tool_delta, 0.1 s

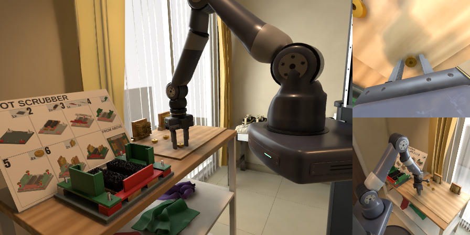R 1 293 863, 1 100 0, 86 -1 52, 44. Base. Camera 314, -1 20 98, 100 6 0

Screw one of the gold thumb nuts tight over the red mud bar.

R500501500500500500460 B500500500
